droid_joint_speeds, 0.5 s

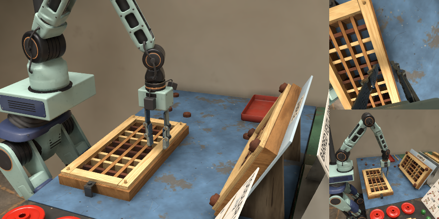R joints 12 33 17 124 -21 26 -67, 423 26 74, 0 1 -100, 100 -1 0, 44. Torso joints 356. Base. Camera 941 -994 658, -40 83 -38, 91 42 -3

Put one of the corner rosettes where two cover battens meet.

[-0.66, -0.06, -0.13, -0.05, 0.20, 0.06, 0.95, 0.68, 0.000, 0.000, 0.000, 0.000]
